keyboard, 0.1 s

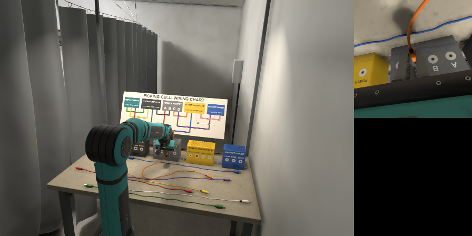R -40 652 1276, 10 87 49, -98 0 20, 12. Base. Camera 721, 1 31 95, 100 -3 0

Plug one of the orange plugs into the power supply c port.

> d1 w3 x12
